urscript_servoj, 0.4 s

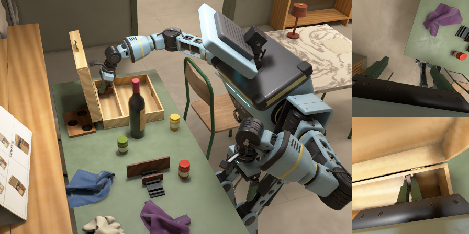R joints 104 73 -85 70 87 -60 6, 567 -611 49, 35 -4 -94, -13 -99 -1, 7. L joints 127 72 -69 115 106 -115 47, 400 381 284, 0 0 -100, 0 -100 0, 110. Torso joints 390. Base. Camera 958 1020 1192, -35 -70 -62, -90 43 3
servoj([1.8195, 1.2658, -1.4835, 1.2256, 1.5222, -1.0525, 0.1034]) # right
rq_move(238) # right
servoj([2.2242, 1.2646, -1.2073, 2.0043, 1.8542, -2.0103, 0.8138]) # left
rq_move(0) # left
set_torso([0.390])
set_base([0.000, 0.000, 0.0000])

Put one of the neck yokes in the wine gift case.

servoj([1.8182, 1.2605, -1.5200, 1.2179, 1.5347, -1.0152, 0.1020]) # right
rq_move(255) # right
servoj([2.2274, 1.2637, -1.2055, 2.0032, 1.8561, -2.0131, 0.8146]) # left
set_torso([0.389])
